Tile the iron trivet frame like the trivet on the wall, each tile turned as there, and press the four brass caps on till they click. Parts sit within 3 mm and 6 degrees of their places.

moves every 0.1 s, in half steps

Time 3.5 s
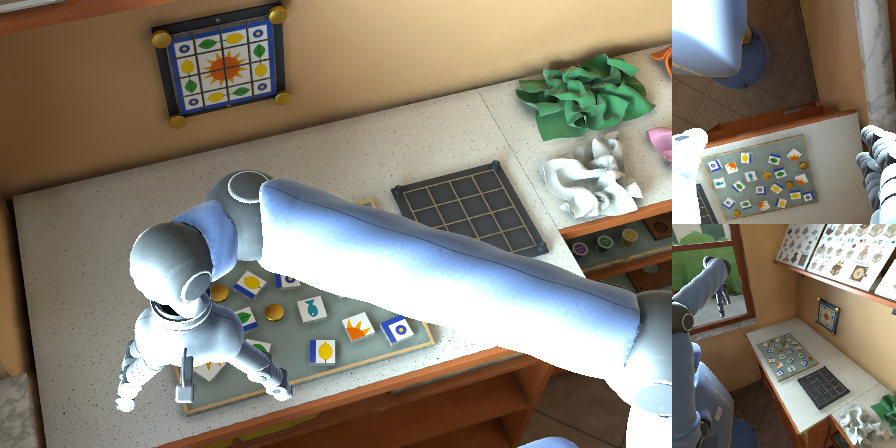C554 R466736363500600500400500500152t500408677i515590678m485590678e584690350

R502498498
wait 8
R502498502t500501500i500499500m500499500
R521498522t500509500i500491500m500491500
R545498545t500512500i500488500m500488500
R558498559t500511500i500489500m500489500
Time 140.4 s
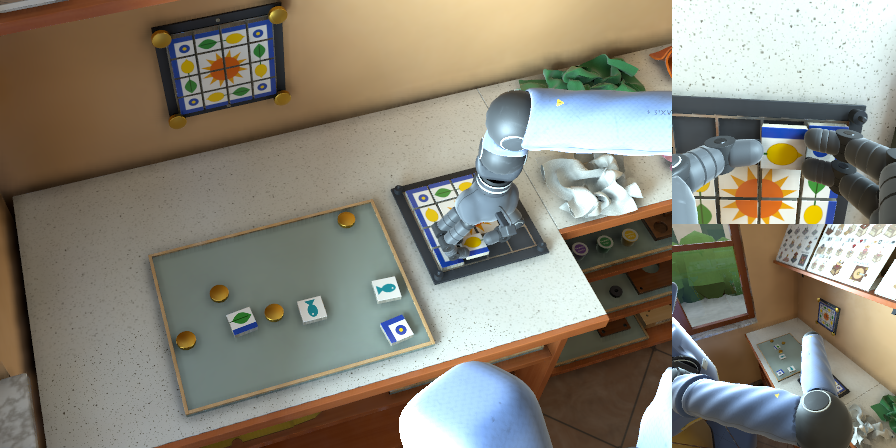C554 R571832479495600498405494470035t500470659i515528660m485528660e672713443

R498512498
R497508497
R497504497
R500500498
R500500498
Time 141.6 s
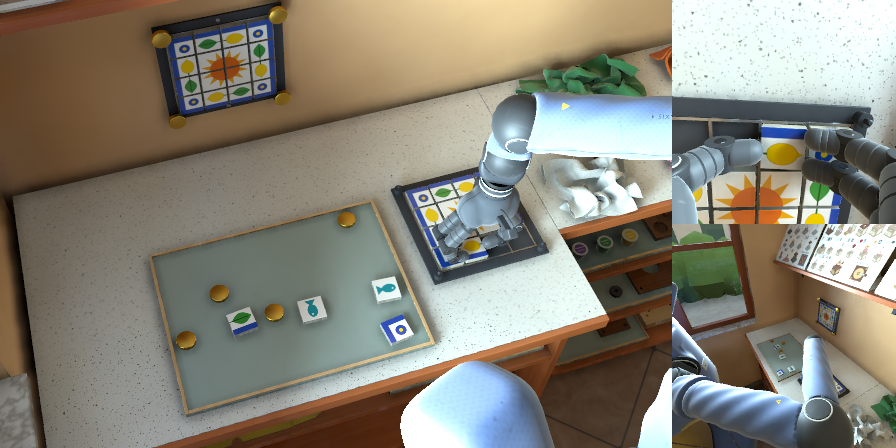C554 R570834479493600498405492469036t500469659i515528660m485528660e673715443

R479474490t500496500i500504500m500504500
R459468482t500496500i500505500m500505500
R432468472500498498500e447472522
R410472464t500499500e425468531
R402482462502498498500e417476534
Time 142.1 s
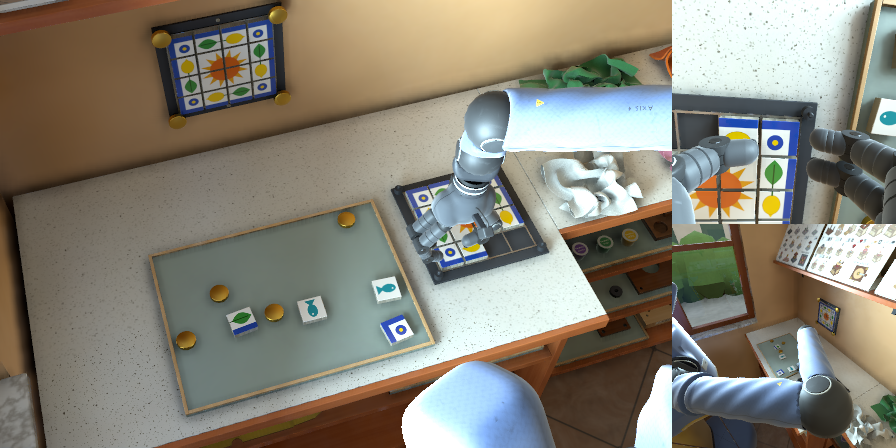C554 R556826473494600498406493468045t500465659i515533660m485533660e661708448

R402490462502498498500e414486535
R402492462500496500500e413490533
R401492460500496500500e410490530
R399490461e408490526
R401490460500498500500e404490521
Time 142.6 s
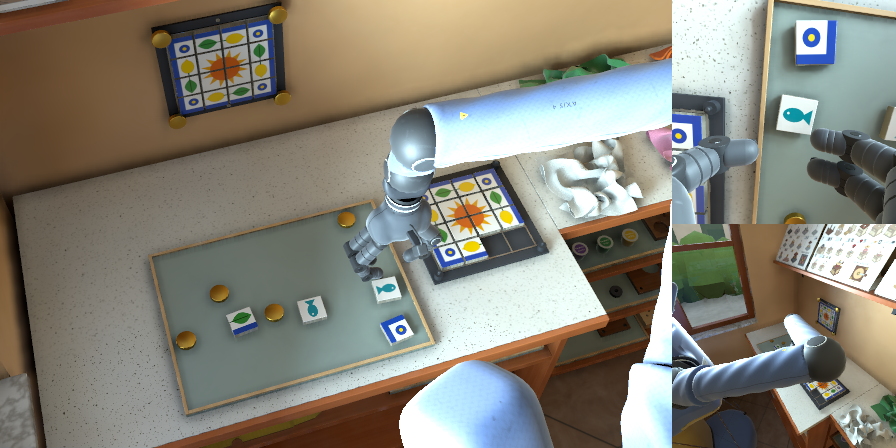C554 R531825464496600499406496466045t500465659i515533660m485533660e634703457

R401490460500498498500
R402494462
R402492462502498500500e402496511
R403492460502496500500e401492505
R401494460e400498503
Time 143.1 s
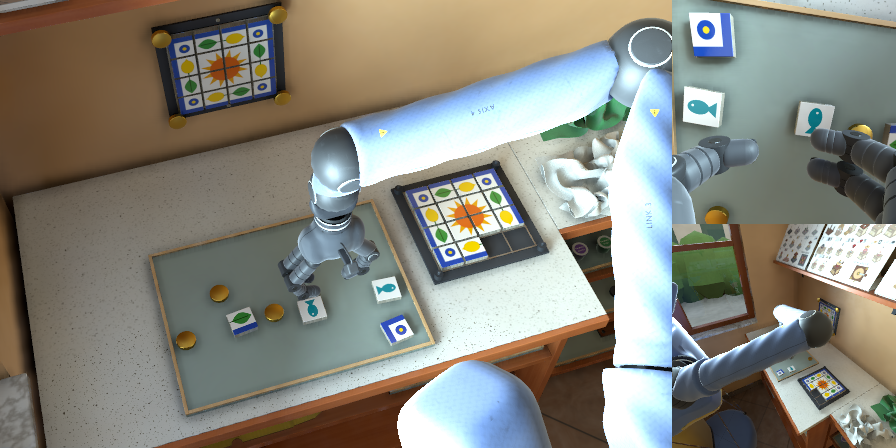C554 R501823453498600499407498464045t500465659i515533660m485533660e605700460

R402500462500498500500e400504501
R402506462500498500500e400510499
R404510464502498500500e401514497
R415512465502498500500e410514493
R428512471502496500500
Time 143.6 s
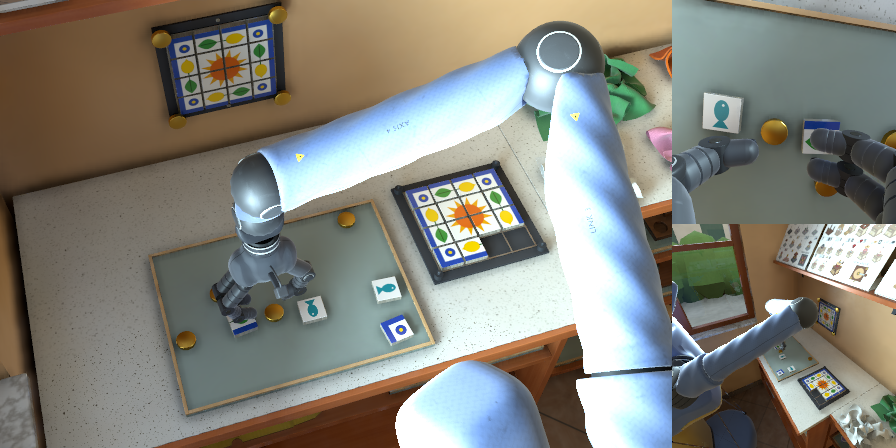C554 R475825443500600499408500462045t500465659i515533660m485533660e576701459

R448512479
R466510485
R479506490
R489502494
R495500495
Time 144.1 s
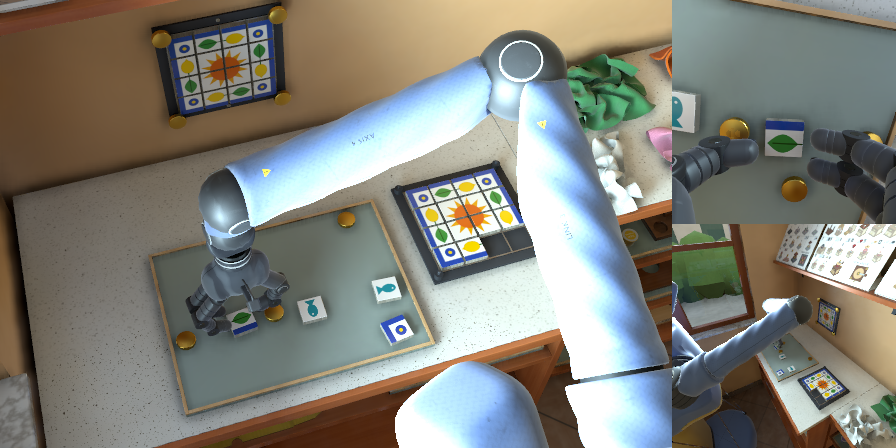C554 R466828440500600500408500461045t500465659i515533660m485533660e567704458

hold
hold
hold
R500514500500498498500
R498530502
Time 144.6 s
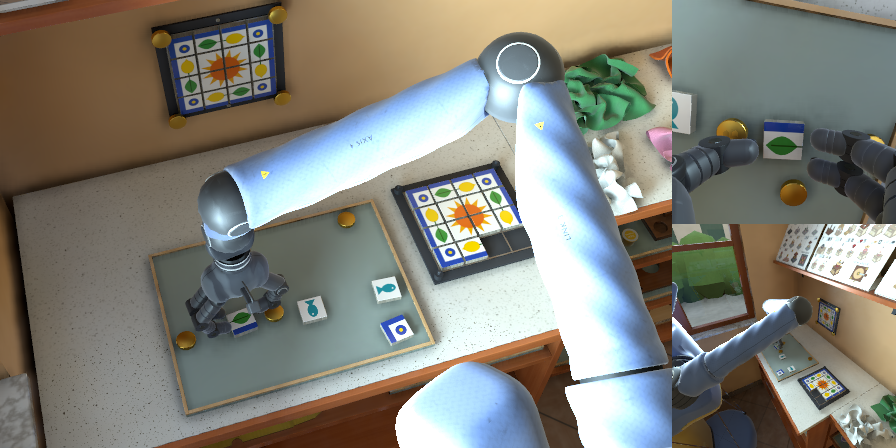C554 R466831440500600500408500460045t500465659i515533660m485533660e566705458

R498530500
R500522498e495512503
R500512498
R500504498
hold
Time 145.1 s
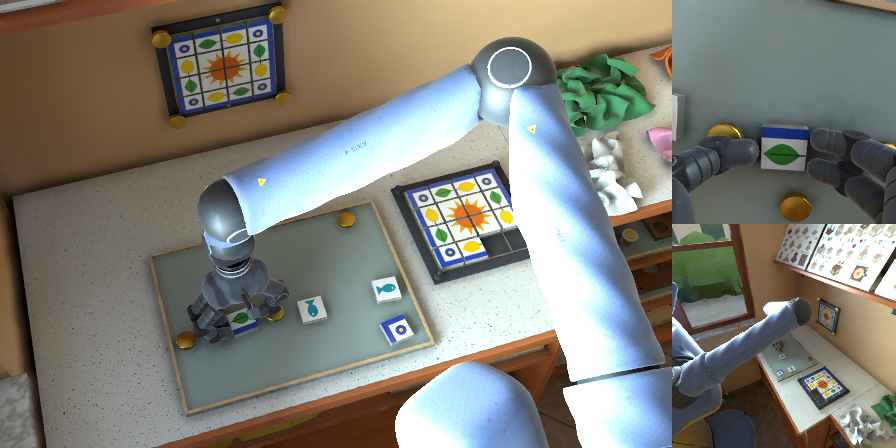C554 R466835441501600500408501460045t500466658i515533660m485533660e564707459

hold
Rt500506501i500495500m500496500
R498502498500500502500m500495500
Rt500506500i500495500m500495500
Rt500504500i500495500m500495500
Rt500500499i500499499m500499499
Rt500502499i500497499m500498499
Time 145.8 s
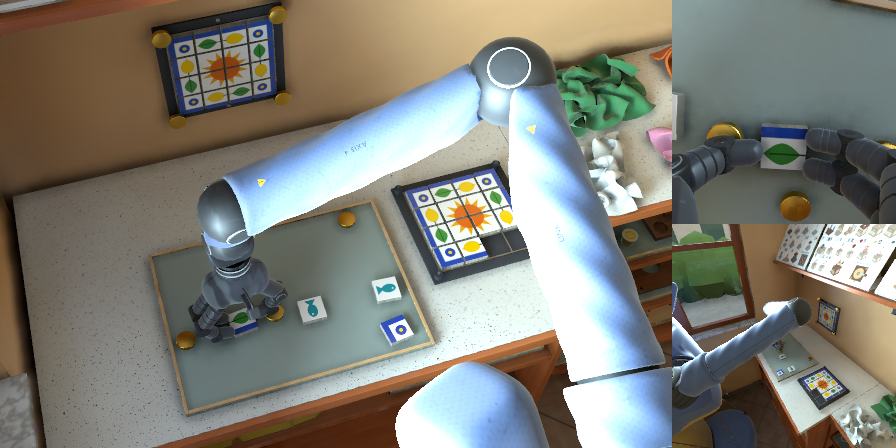C554 R466835441501600500408501460037t500469659i515529660m485529660e564707459

R500500498t500503498
R502488498m500497499
R504476499
R519468504t500503499i500497499
R539468512500502500500t500504499
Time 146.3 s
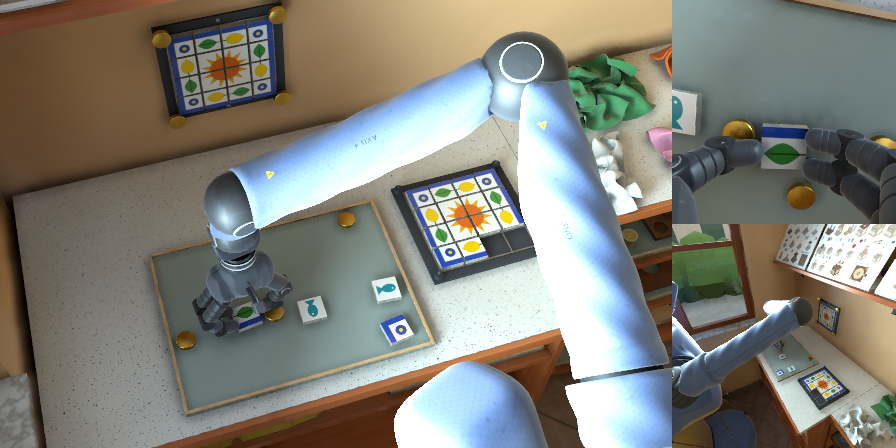C554 R468831441500600500408500460036t500470658i515528660m485528660e568705459

R566474522i500496499m500497499
R586480530500502500500t500505498m500496499e590486511
R595486532e596488508
R598490534500502498500t500506498i500495498m500495499e598494507
R598492534500504498500e597498503
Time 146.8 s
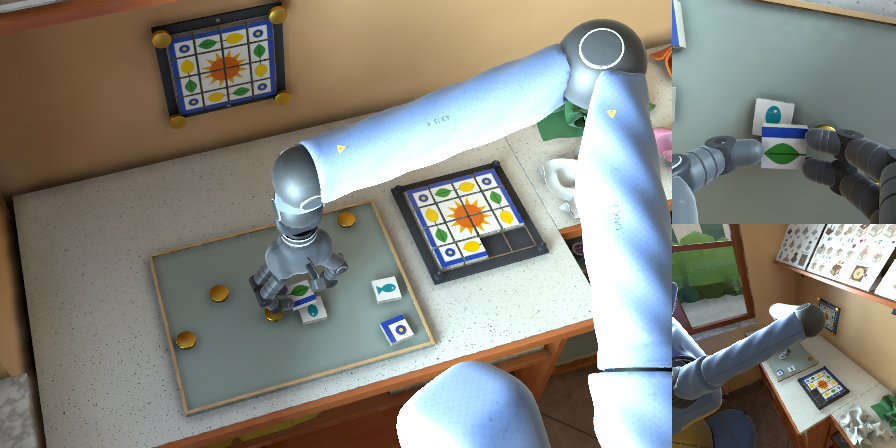C554 R494826451499600500408500462036t500470659i515528660m485528660e593701461

R596492534t500507497i500494497m500494498e598502501
R595492532500502498500e598502497
R597492532500502498500t500508496i500493497m500493497e596500491
R598492534e598502489
R596492534500502498500e595504485
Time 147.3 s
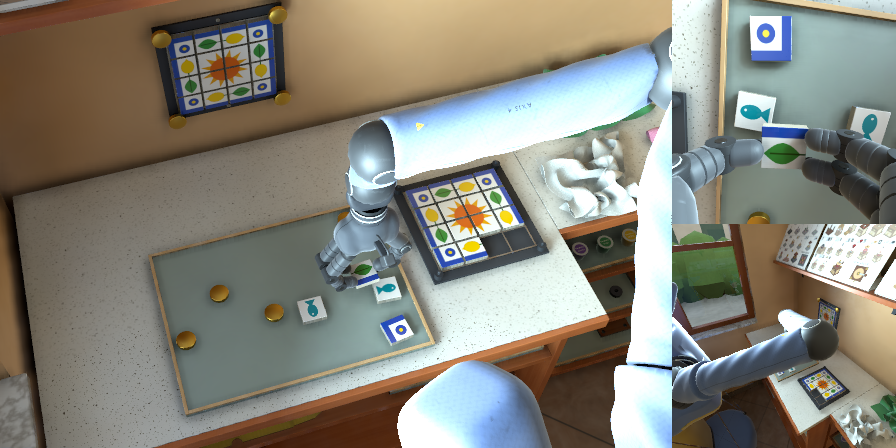C554 R522825461499600500407499464035t500470659i515528660m485528660e621701459

R596492534500504498500e594506481
R595494532e596510479
R598492534502502498500e593508476
R598492534502504498500e590510472
R595496532e588514471
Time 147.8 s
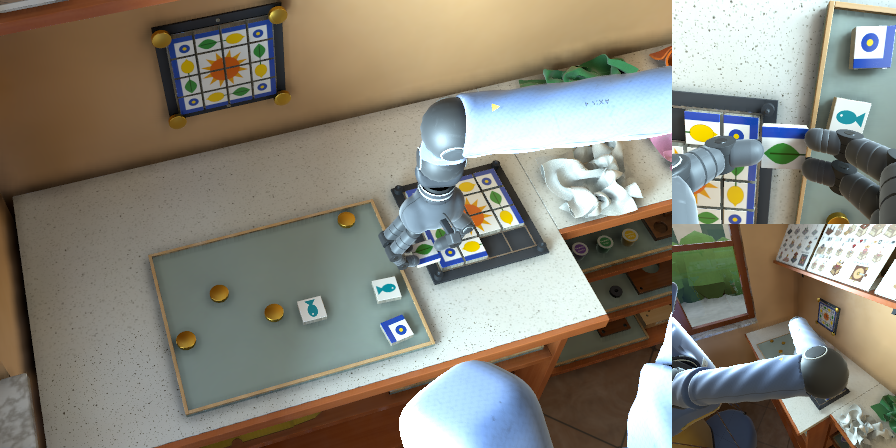C554 R549824471500600500406500467035t500470659i515528660m485528660e648702452

R595500532e583518469
R594504535500502498500e579522470
R593510533500504498500e575524469
R584512529e565522471
R571514523502502498500e552520476
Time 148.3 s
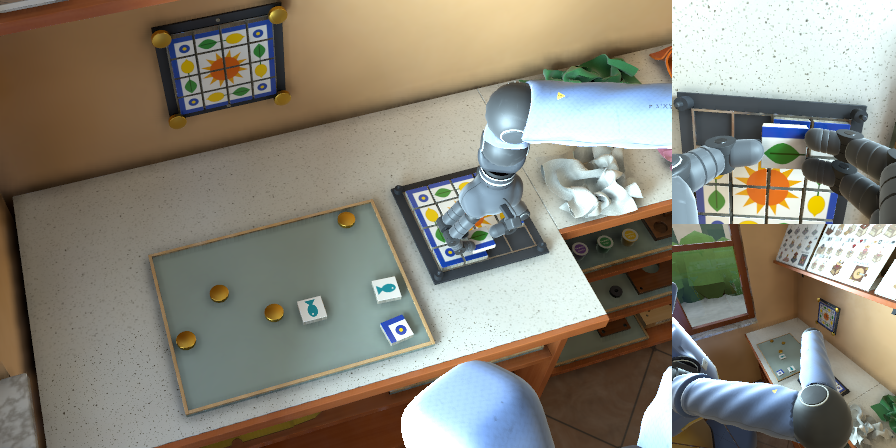C554 R575827480499600499405499468035t500470659i515528660m485528660e670708443

R551512518
R533510511502502500500
R517504504
R508502500
R502500500502500498500
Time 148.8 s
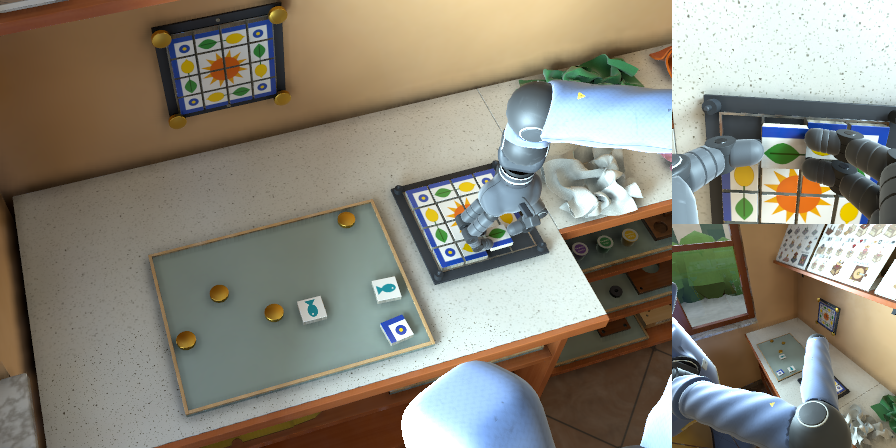C554 R582829483499600500405499469035t500470659i515528660m485528660e676711440

R500498498
hold
hold
R502506498498500509500
R502516498495500515500
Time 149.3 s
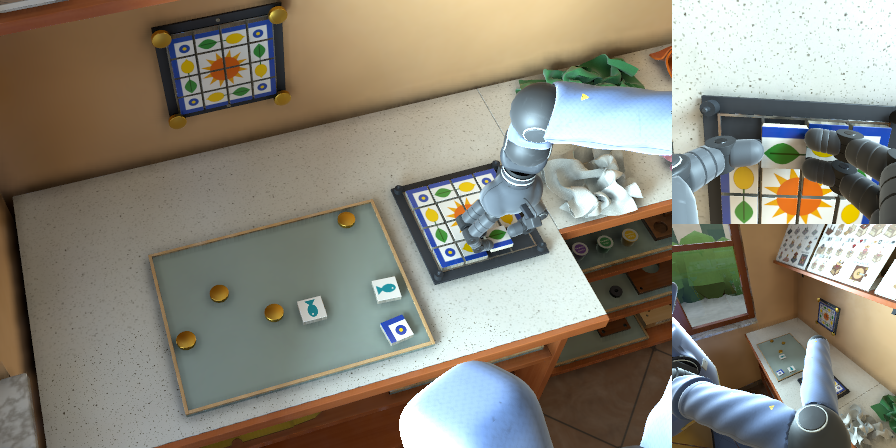C554 R582831482496600499405496469035t500470659i515528660m485528660e678712439

R503516497496500511500
R500512498
R496508499
R495504497
R499500496
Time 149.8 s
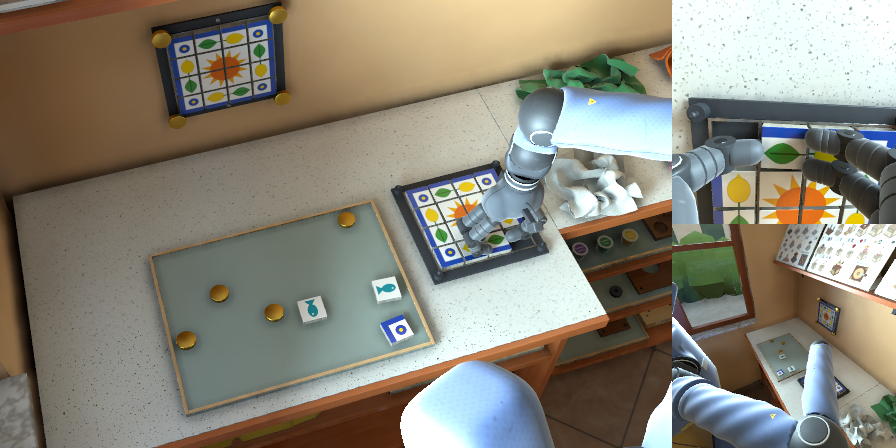C554 R582834482493600498405493469035t500470659i515528660m485528660e681716438

hold
R500498498
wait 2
Rt500506497i500495498m500495498
R500494498t500502499i500498499m500498499
R499488496t500499500i500501500m500501500
R494480493t500498500i500502500m500502500
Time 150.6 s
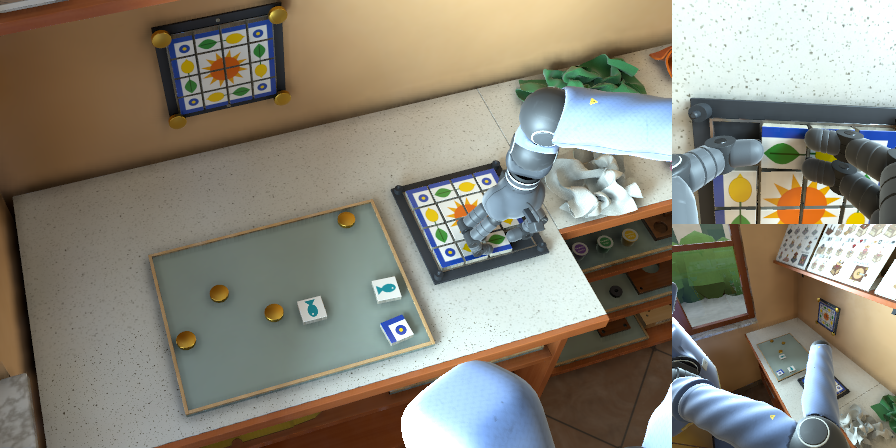C554 R582834483493600498405493469036t500470659i515528660m485528660e681716438

R482472482t500496500i500504500m500504500e492484500
R466466466500498498500t500496500i500505500m500505500
R446464448500496498500
R428468434502496498500i500502500m500502500e457474520
R422478425501496496500e442470527
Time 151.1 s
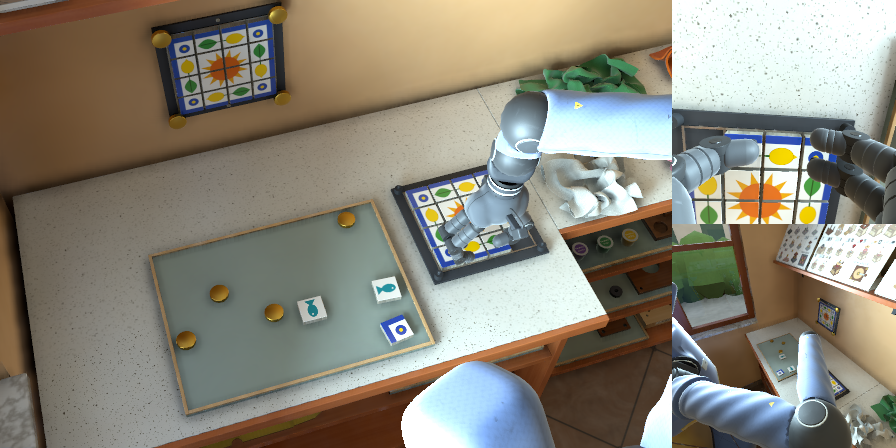C554 R571826472494600499406494467045t500466659i515533660m485533660e674709440

R420486423499494496500e437478532
R420494423500494498500e433480531
R420496425500496498500e427482532
R422500425500496498500e421484532
R424504424500494498500e417486531
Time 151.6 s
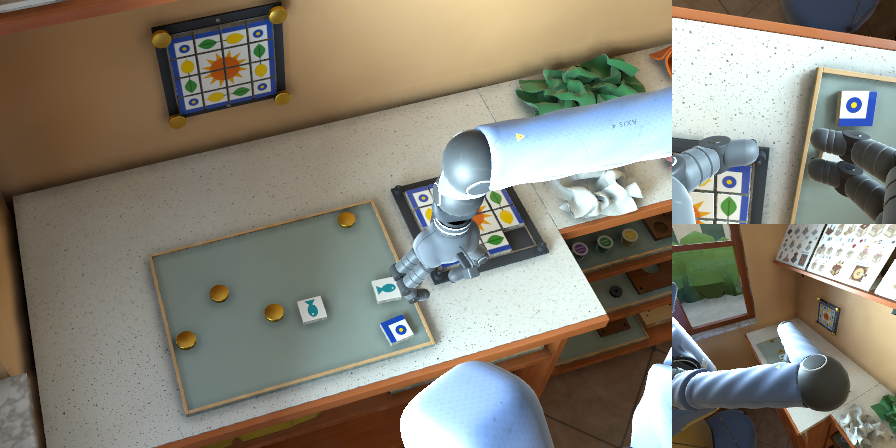C554 R549824451498600500407498463045t500465659i515533660m485533660e652702450

R432510431500494498500e421494530
R440512441500496498500e428500526
R456512456500496500500e447502518
R469508472500496500500
R484504483
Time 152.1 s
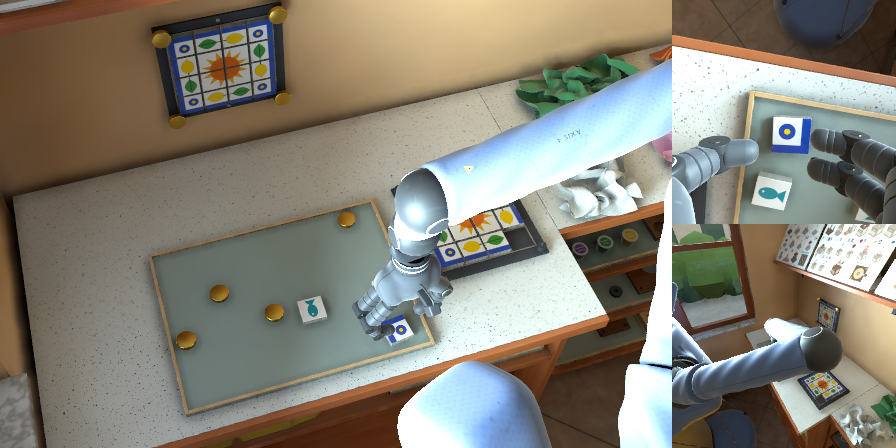C554 R535828438500600500409500459045t500465659i515533660m485533660e632699456

R492502492
hold
hold
hold
R497514497
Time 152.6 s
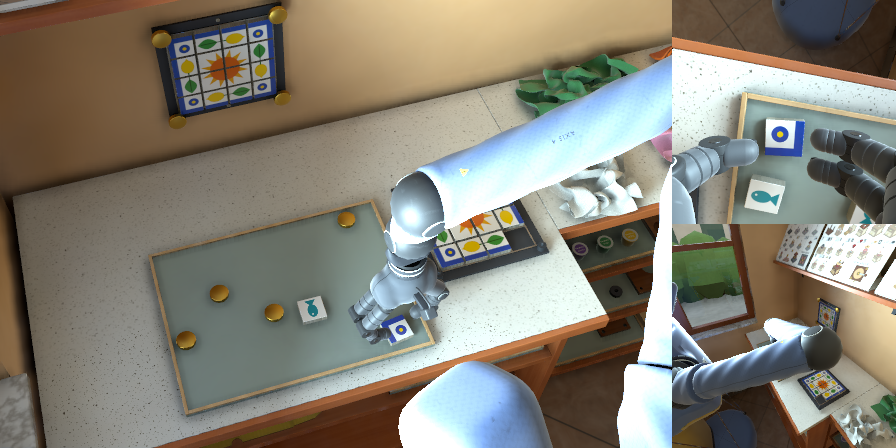C554 R534828437500600500409500459045t500465659i515533660m485533660e631700456

R497528497
R498528498
R500520498
R499510496
R499504496
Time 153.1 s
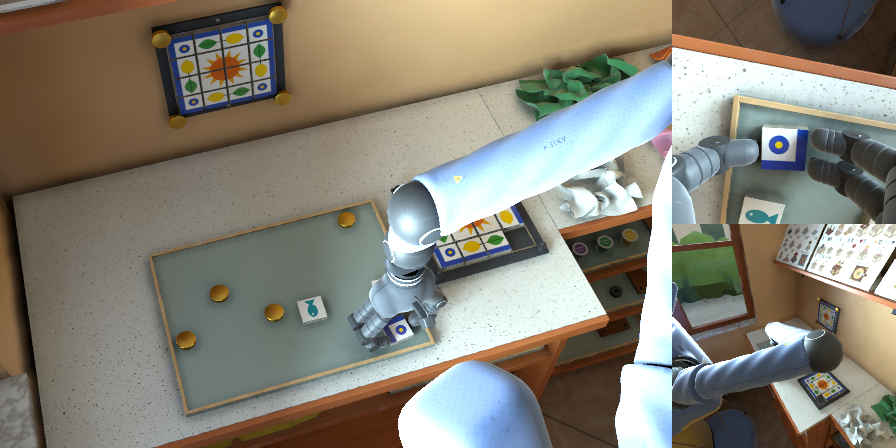C554 R534835437500600500409500459045t500465659i515533660m485533660e629704459

hold
R498498498
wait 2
Rt500502500i500496500m500496500
Rt500503500i500495500m500495500
Ri500495500m500495500
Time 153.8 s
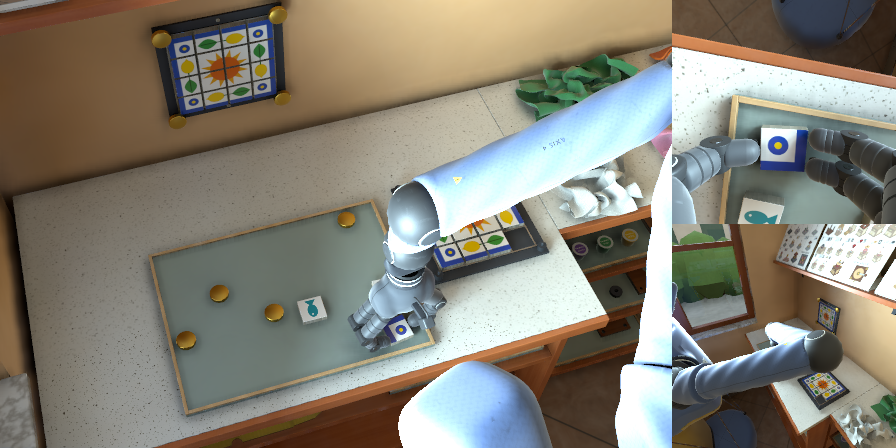C554 R533835437500600500409500459041t500467659i515531660m485531660e629705459

Rt500506500i500495500m500495500
Rt500502500i500495500m500495500
Ri500499499m500499499
R500498498t500503498i500498498m500498498
R500488498
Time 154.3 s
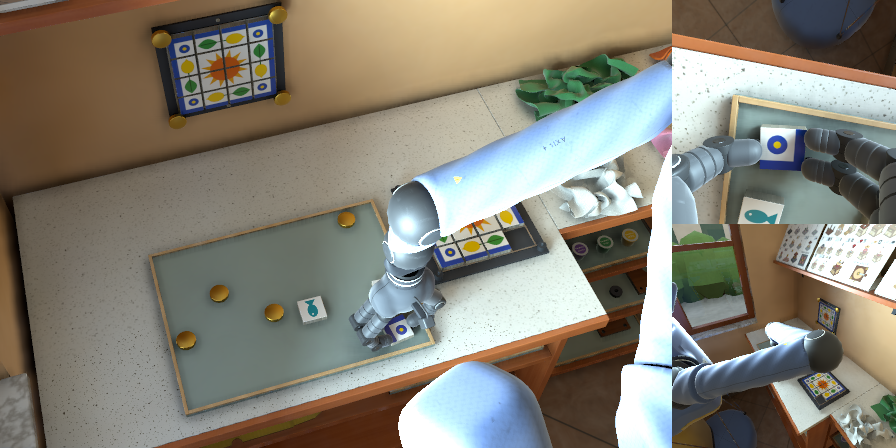C554 R533835437500600500409500459036t500469659i515528660m485528660e629705459

R500476498500498500500t500504498i500497499m500497499
R504468501500488500500e518480488
R510468506500478500500t500504499e523480485
R517476513500470500500i500496499m500496499e534490486
R522482518500466500500t500505498i500495499m500495499e534496486
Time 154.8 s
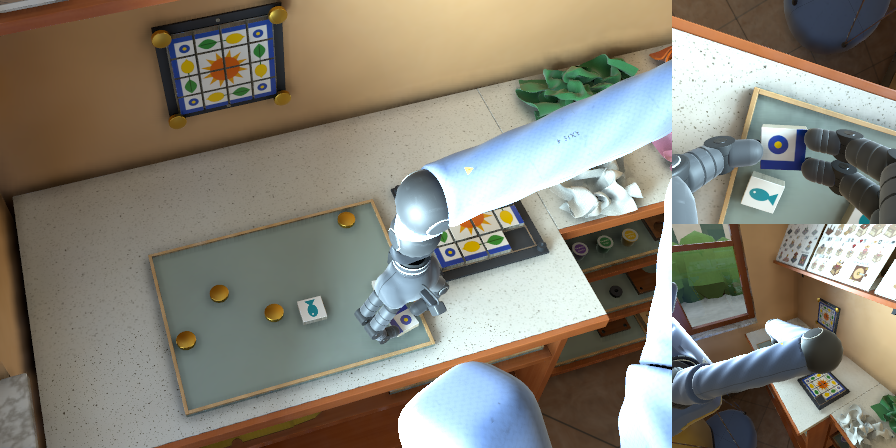C554 R535829438500600500415500448036t500469659i515528660m485528660e634700455

R525488519500464500500
R525494519502464498500t500507497i500494498m500495498
R525496519502464498500
R525494519500464500500t500508497m500493498
R525494519500464500500e536502488
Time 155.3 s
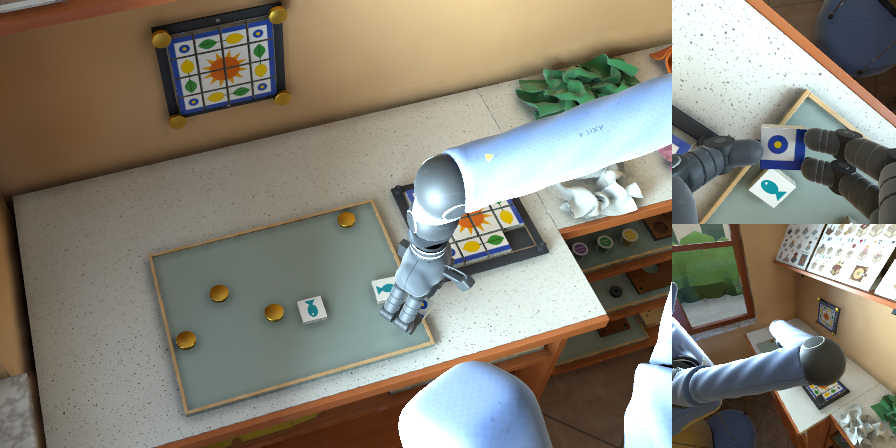C554 R543827444500600499441499420035t500469659i515527660m485527660e643700453

R525494519502464500500e530498487
R525496519502466500500e530502489
R525496519502466498500
R525494519502464498500
R525494519500464500500
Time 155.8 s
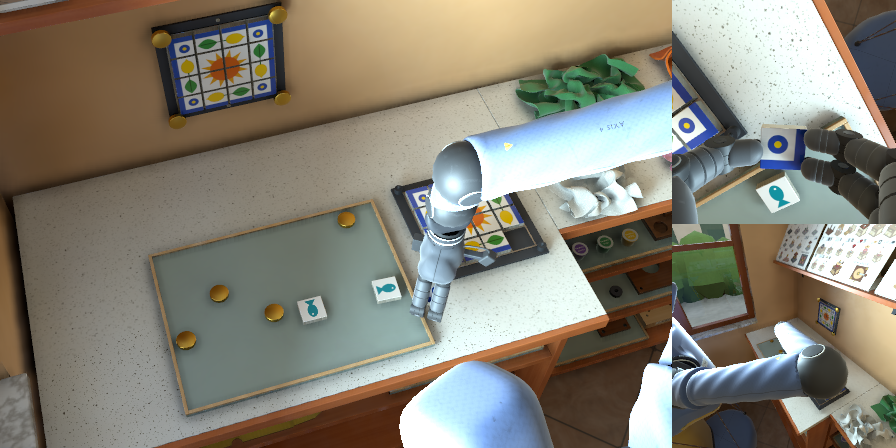C554 R550826451500600500472500404035t500469659i515527660m485527661e651700449

R525494519500464500500
R525496519502464500500e528502488
R525496519502464500500e528500486
R525494519500464500500
R525494519500464498500
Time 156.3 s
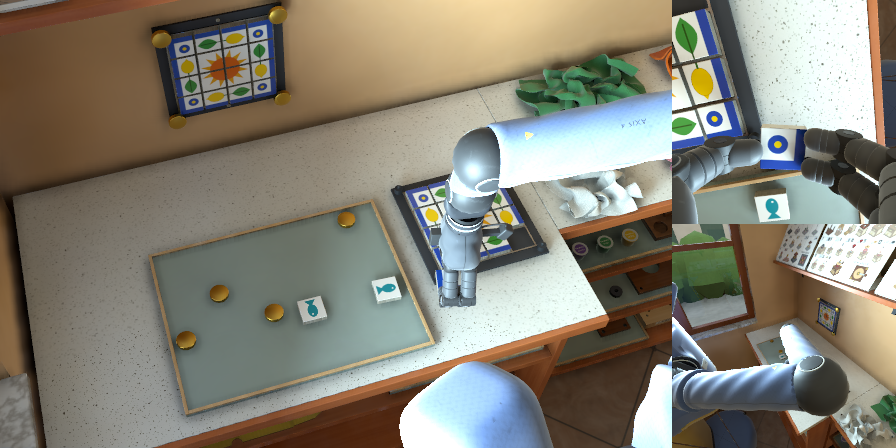C554 R558826457500600500507500400035t500469659i515527660m485527661e659700446

R525494519502466498500
R525494519502466500500
R525494519502464500500e528504488
R525494519500464500500e524500487
R525494519500464500500
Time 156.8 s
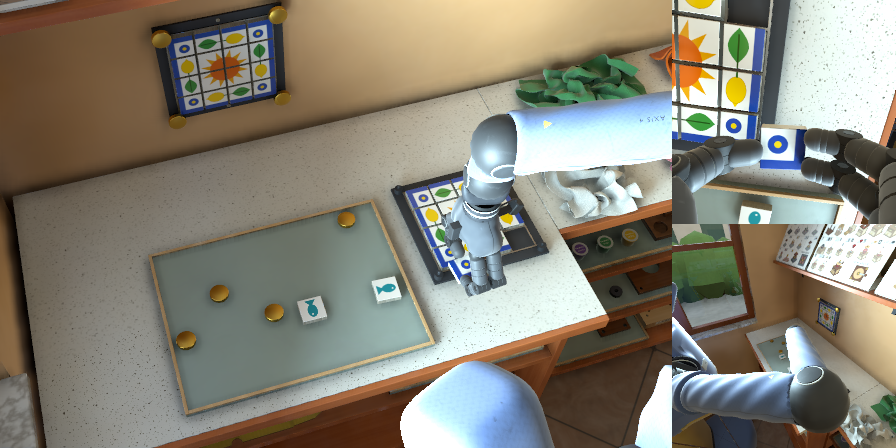C554 R564825462500600500538500407035t500469659i515527660m485527661e665700442

R525494519502464500500
R525496519502464498500
R525496519502464498500
R525494519500464500500e520500487
R525494519500464500500
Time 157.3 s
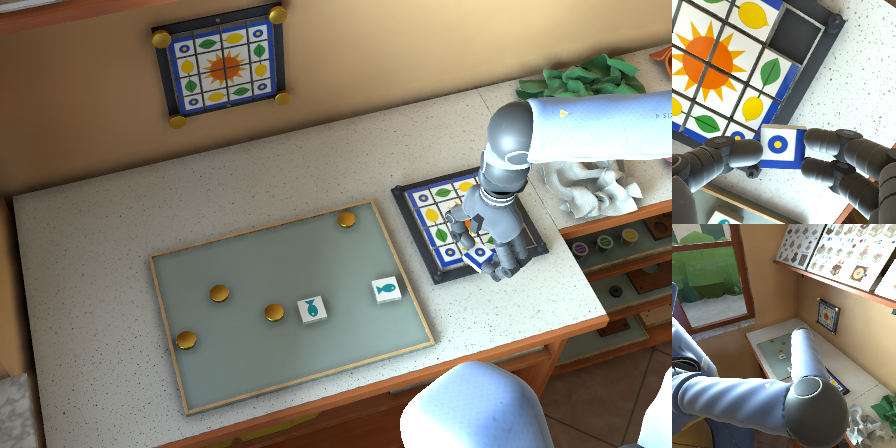C554 R573824469500600500570500429035t500469659i515527660m485527661e670701439

R525494519502466500500
R525494519502466500500
R525494519500464500500
R524494517500464498500
R524494517502464498500e512500491
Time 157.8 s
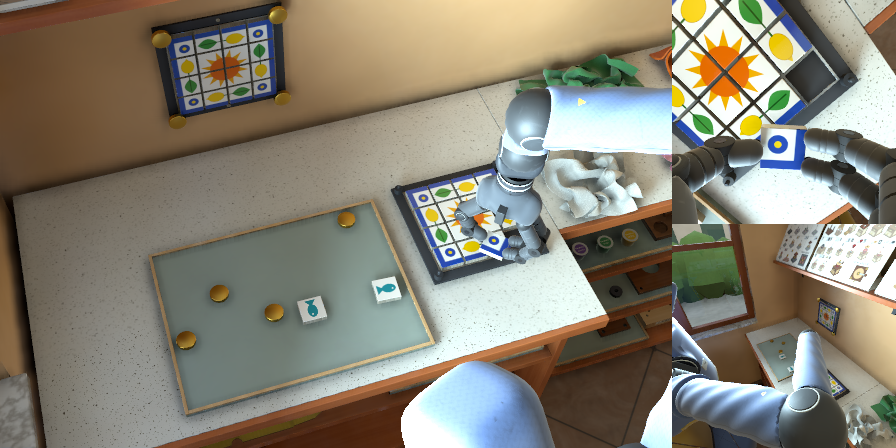C554 R580823475500600500590500457035t500469659i515527660m485527661e675702436

R523494520502464500500e514500489
R525494521500464500500e516504490
R525498519500464500500e515506493
R525502519502464500500e513506493
R525508519502464500500
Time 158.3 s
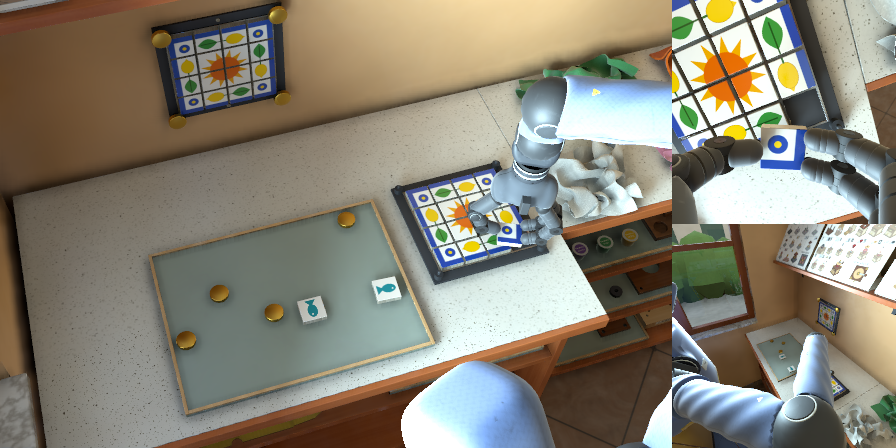C554 R586823480500600500599500488035t500469659i515527660m485527661e679702434

R524512517502466500500
R520514516502466498500e517534504
R518514515500466498500e516544509
R514514509500472500500e509528504
R507510505502478500500e508508498
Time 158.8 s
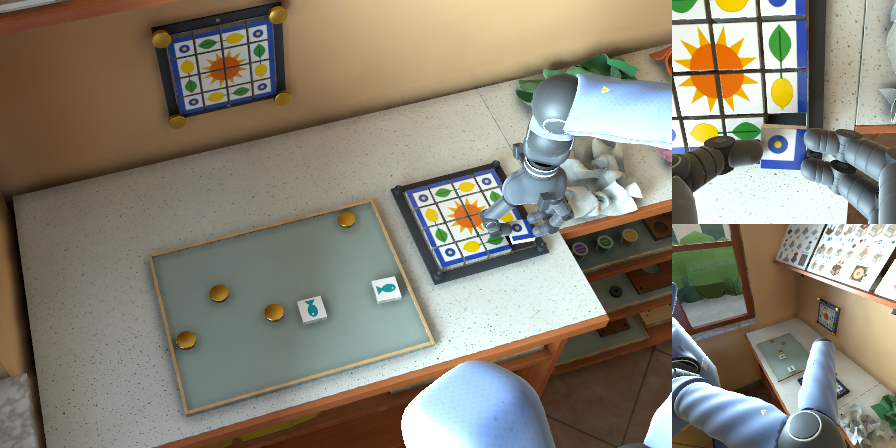C554 R593828485500600500597500523035t500469659i515527660m485527661e682708434

R502504502502486500500
R500500500500494500500
hold
R502498498
hold
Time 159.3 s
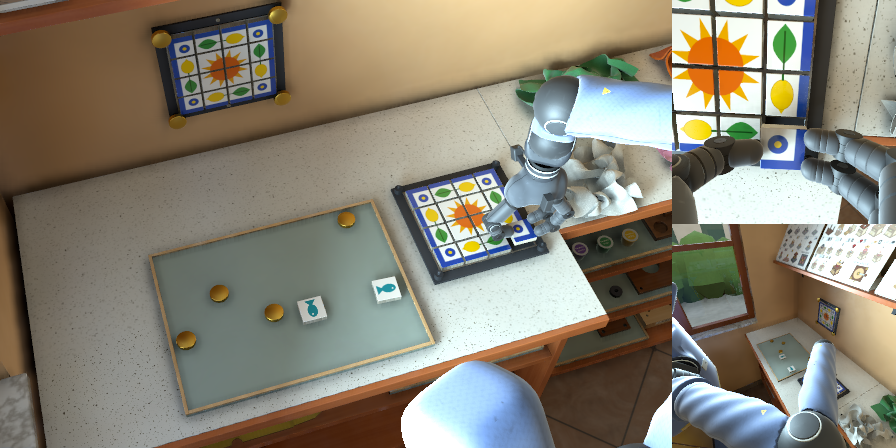C554 R594829486500600500595500530035t500469659i515527660m485527661e682708434

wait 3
R498496498
hold
R498496498
hold
hold
R500506500499498504500
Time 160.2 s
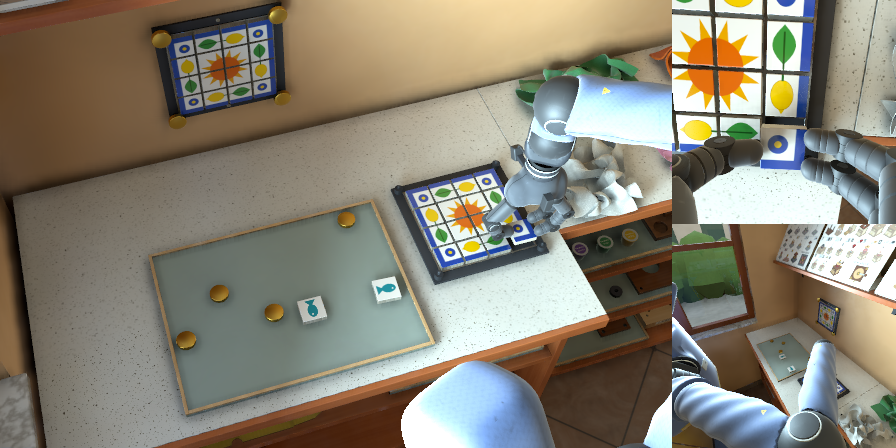C554 R593830486500600500595501530035t500469659i515527660m485527661e682708434

R500516502499496506500
R500518500
R500514498500500502500e509528504
R497508497e511532504
R499504496e509528502
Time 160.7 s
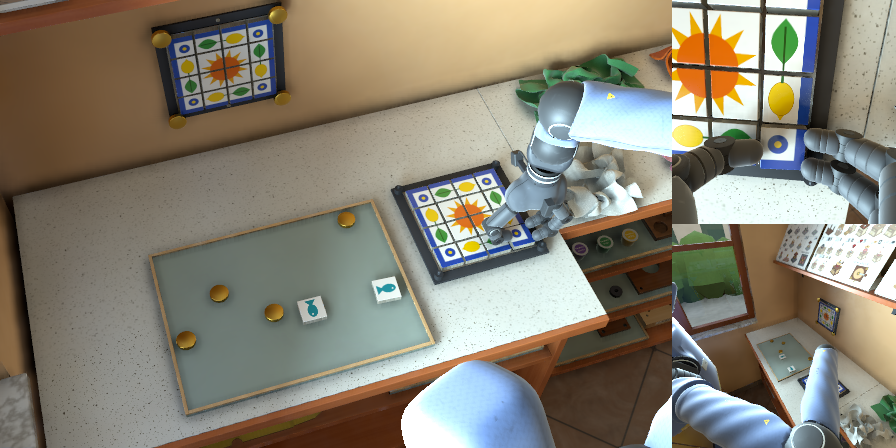C554 R594834487497600499595503531035t500469659i515527660m485527661e685714434

R500502498e503520503
hold
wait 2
Rt500505498i500497499m500496498
R500498498t500500501i500499500m500499500
R500492498t500498500i500502500m500502500
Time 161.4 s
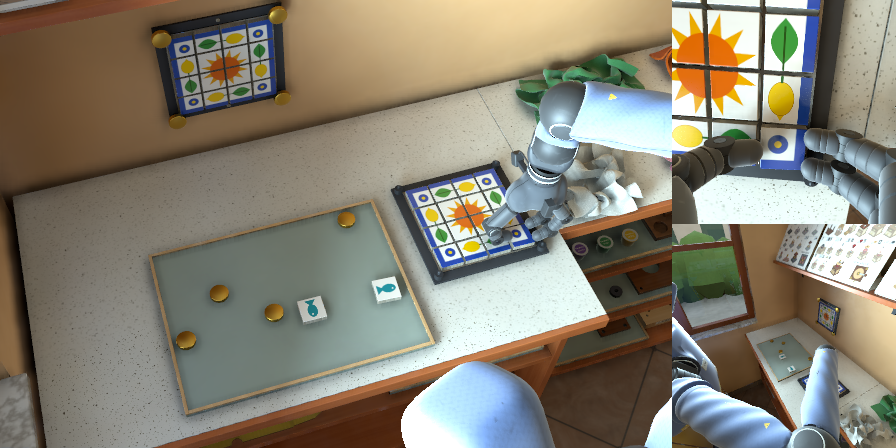C554 R594834487496600499595504531036t500469659i515527660m485527661e686716434

R495484497
R477472499500504498500m500503500
R458464503500508498500t500501500
R434466506500510498500
R414472509502512500500t500501500e431474540
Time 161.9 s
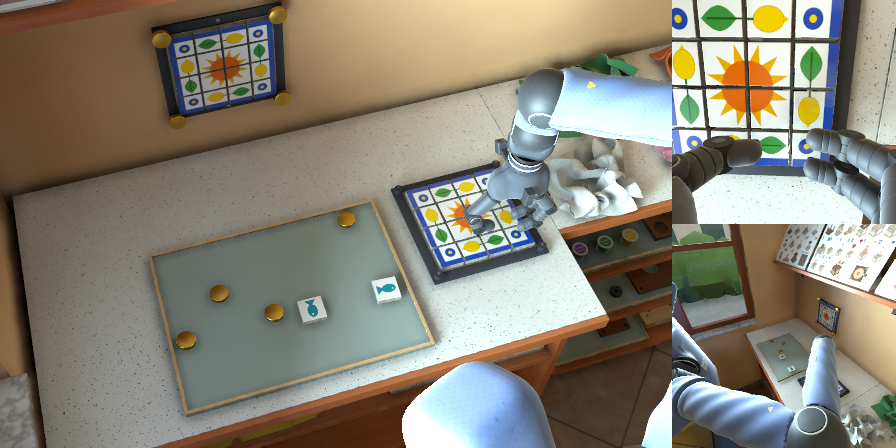C554 R582827488497600499597503525038t500469659i515529660m485530661e679712438

R404480511502514500500e422476544
R404488509500514500500e416486545
R404490509500514500500e415492543
R404490511500514500500e418492538
R404490511500512500500
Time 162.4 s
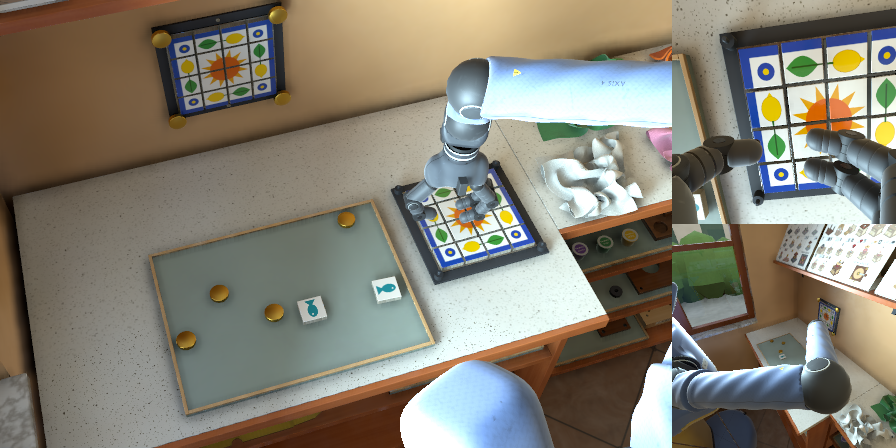C554 R556825492499600499599501512038t500469659i515529660m485530661e655706450

R404490509500512500500
R404492509502514500500
R404498511502514500500
R404504511500512500500e412506527
R408508508500512500500e413508523
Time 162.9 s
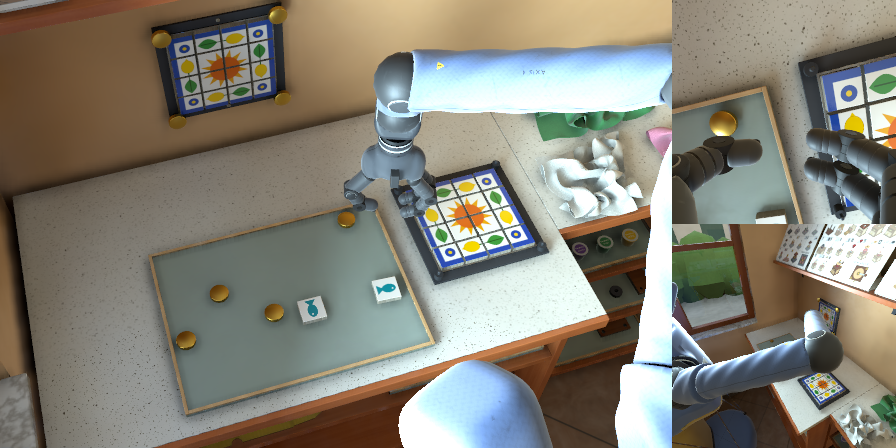C554 R529825495500600499600500499038t500469659i515529660m485530661e629705459

R418510508502514500500e423514521
R430512507502512502500e434516516
R446510506502510502500e452516513
R466508501502508500500
R479506498500504500500
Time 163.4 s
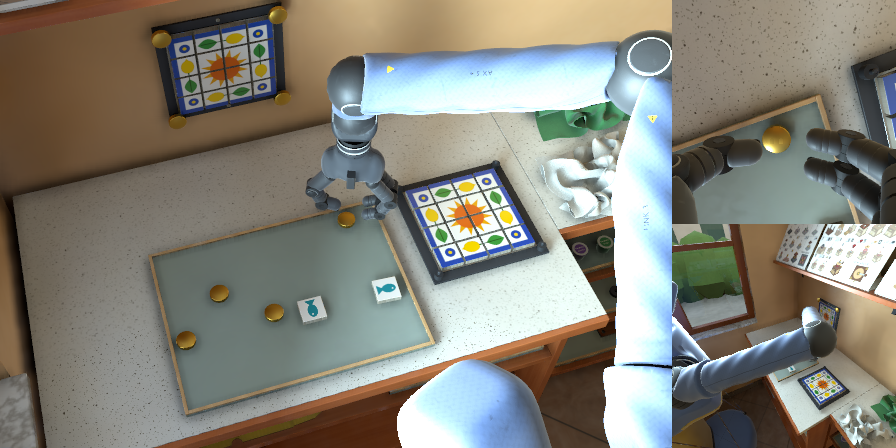C554 R514828497501600500599499489038t500469659i515529660m485530661e612708463

R489502498500502502500
hold
hold
R497502497
R495506495
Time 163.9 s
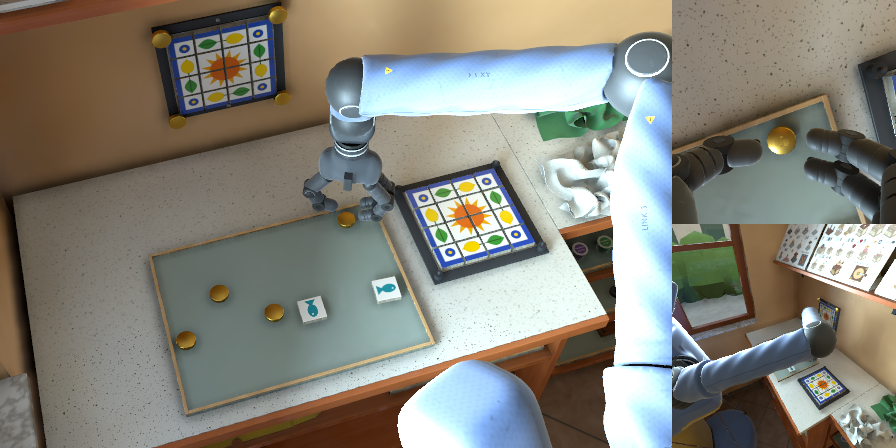C554 R513830497500600500599500489038t500469659i515529660m485530661e611709463

R495514495
R495520495
R497522495
R497518497
R500510498
